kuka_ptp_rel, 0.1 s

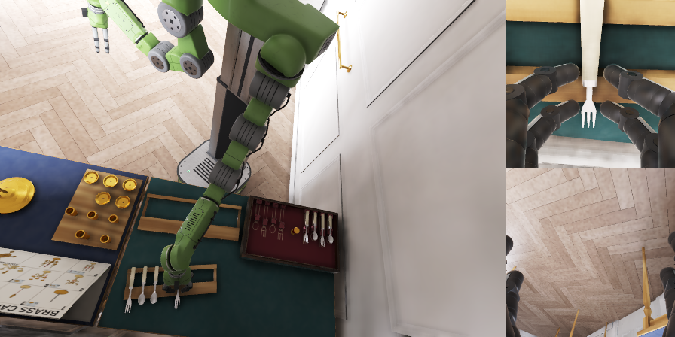R joints 76 -22 76 74 126 141 -12, 188 -620 260, 8 -30 -95, 49 84 -23, 126, tips 18 -74 147, 18 74 147, -18 74 147, -18 -74 147. L joints 14 38 0 48 147 82 99, 665 380 32, 24 22 -94, -69 73 0, 20, tips 18 18 147, 18 -18 147, -18 -18 147, -18 17 147. Torso joints 743. Base. Camera 618 411 1100, -46 -12 -88, -63 75 22

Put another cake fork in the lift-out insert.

L: PTP_REL {A1 -0.05, A2 -0.23, A3 0.04, A4 0.19, A5 -0.01, A6 0.00, A7 0.05}
L: GRIP(19.7)
